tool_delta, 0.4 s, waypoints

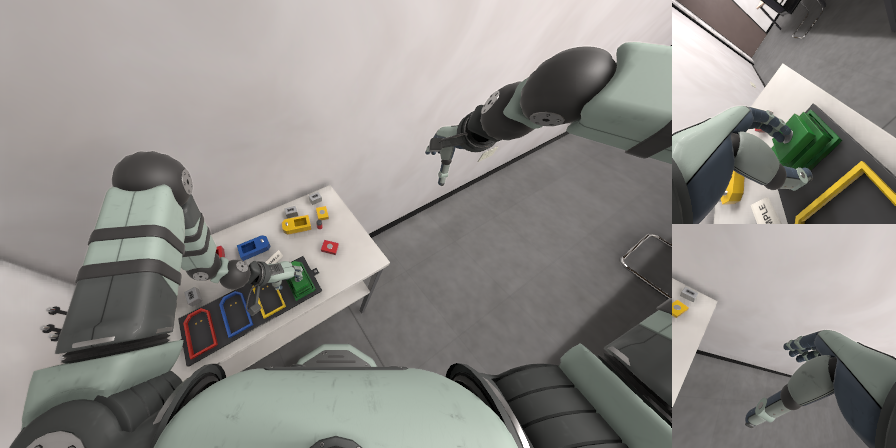R 223 341 390, 0 100 0, 0 0 100, 81, tips 13 -10 103, 18 89 104, 3 90 105, -11 90 102. L -147 685 243, 4 100 2, -86 5 -50, 47, tips 12 -8 104, 20 -67 104, 5 -67 104, -8 -34 55. Base. Head 0 56. Camera 1556, 0 83 56, 100 0 0

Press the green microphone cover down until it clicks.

R499503501500500500500 L500506516494500500510t500502500i501490502m500489503r500500499 B500500500 E498499
